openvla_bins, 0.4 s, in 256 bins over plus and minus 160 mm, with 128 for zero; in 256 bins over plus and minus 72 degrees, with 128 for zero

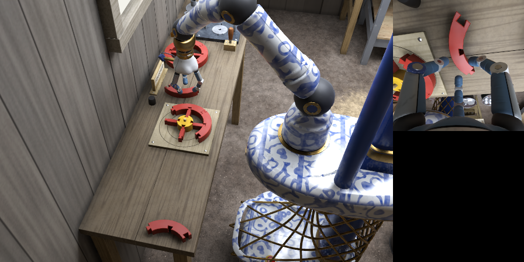R -37 -164 1490, 2 67 74, 77 -49 42, 44, tips 0 -30 147, 26 15 146, -26 15 146. Base. Camera 1047, -2 -67 -74

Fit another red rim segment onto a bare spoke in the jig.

129 137 139 128 128 128 79 128 128 128 128 128 128 128 128 128 128 128 128
